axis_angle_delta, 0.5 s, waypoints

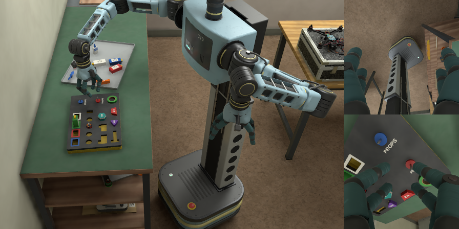R 500 -255 947, -6 15 -99, -92 -38 -1, 32, tips 19 -24 131, 19 24 131, -19 23 131, -19 -23 131. L 235 421 1173, 0 0 -100, 80 -60 0, 112, tips 19 66 131, 19 -66 131, -19 -66 131, -19 66 131. Base. Camera 821 1028 2046, -36 -62 -70, -88 48 3

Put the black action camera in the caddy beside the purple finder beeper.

right position: -9.1 -20.9 -0.8; rotation: -0.03 0.00 1.00 17.6; gripper: 3.2; thumb: 0.0 0.0 0.0; index: 0.0 0.0 0.0; middle: 0.0 0.0 0.0; ring: 0.0 0.0 0.0
left position: 0.0 0.0 0.0; rotation: 1.00 -0.07 -0.05 0.1
base: 0.0 0.0 0.0
